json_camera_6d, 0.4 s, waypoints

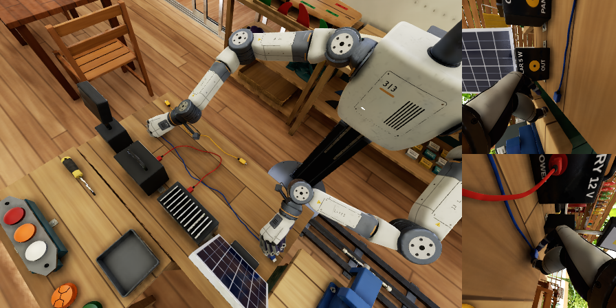R -332 -109 910, -55 -11 83, -71 59 -39, 8, tips 15 31 124, 16 63 125, 6 43 74, -10 40 66, -22 39 60. L 144 319 679, 18 94 30, 93 -26 24, 18, tips 15 -24 125, 15 -71 125, 6 -44 74, -10 -40 66, -21 -40 59. Base. Camera 791, 9 -48 -87
{"right": {"position": [-0.332, -0.109, 0.910], "rotation": [0.441, 0.800, 0.407, -0.707, 0.589, -0.391], "gripper": 0.008, "thumb": [0.015, 0.031, 0.124], "index": [0.016, 0.063, 0.125], "middle": [0.006, 0.043, 0.074], "ring": [-0.010, 0.040, 0.066], "little": [-0.022, 0.039, 0.060]}, "left": {"position": [0.144, 0.319, 0.679], "rotation": [-0.305, -0.236, 0.923, 0.934, -0.262, 0.241], "gripper": 0.018, "thumb": [0.015, -0.024, 0.125], "index": [0.015, -0.071, 0.125], "middle": [0.006, -0.044, 0.074], "ring": [-0.010, -0.040, 0.066], "little": [-0.021, -0.040, 0.059]}, "base": [0.000, 0.000, 0.000]}

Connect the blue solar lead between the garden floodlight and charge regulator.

{"right": {"position": [-0.333, -0.107, 0.912], "rotation": [0.441, 0.800, 0.407, -0.706, 0.589, -0.393], "gripper": 0.003, "thumb": [0.015, 0.034, 0.123], "index": [0.016, 0.059, 0.125], "middle": [0.006, 0.043, 0.074], "ring": [-0.010, 0.040, 0.066], "little": [-0.021, 0.039, 0.060]}, "left": {"position": [0.144, 0.319, 0.679], "rotation": [-0.304, -0.236, 0.923, 0.934, -0.262, 0.241], "gripper": 0.018, "thumb": [0.016, -0.023, 0.125], "index": [0.015, -0.070, 0.125], "middle": [0.006, -0.044, 0.073], "ring": [-0.010, -0.040, 0.066], "little": [-0.022, -0.040, 0.058]}, "base": [0.000, 0.000, 0.000]}
